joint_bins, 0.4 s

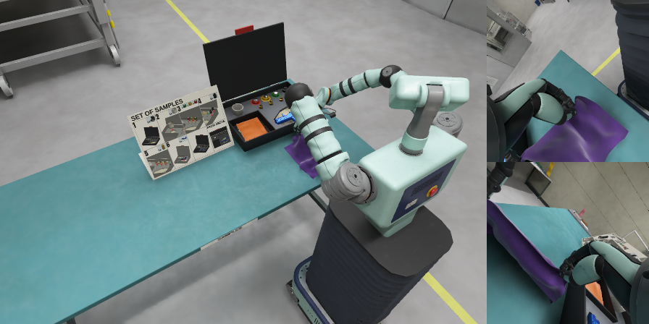R joints 97 35 -120 69 3 44 61, 536 -23 86, 0 27 -96, 1 96 27, 0, tips 13 37 102, 18 46 104, 4 45 104. L joints 122 24 -129 108 -50 10 152, 366 -23 85, 0 20 -98, 0 98 20, 0, tips 13 -37 102, 17 -48 104, 4 -48 104. Torso joints 287. Base. Camera -321 802 1180, 57 -34 -75, -52 -85 0

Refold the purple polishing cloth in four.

112 139 136 124 125 141 108 0 128 128 128 128 128 128 128 128 128 130 102 128 109 134 136 134 0 128 128 128 128 128 128 128 128 128 128 128 128 128
